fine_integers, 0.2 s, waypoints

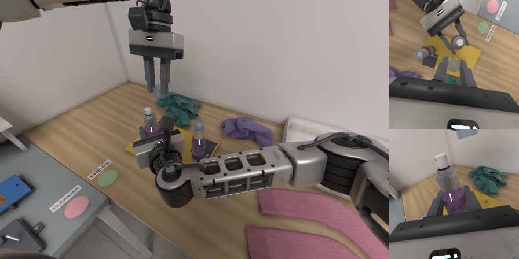R 402 220 1002, 76 63 -15, 64 -77 0, 43. L 437 199 1111, -25 3 -97, 11 99 0, 27. Base. Head 15 42. Camera 121 21 1289, 72 19 -67, 25 -97 0
40232,22041,100213,-19688,-7092,-16920,4287,43680,19931,111062,-1639,-28849,-194,2715,0,0,0,2557,7335

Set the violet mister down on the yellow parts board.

40219,22008,100213,-19692,-7088,-16922,3291,41255,20517,113060,-2644,-28696,-282,2117,5,9,0,2549,7308
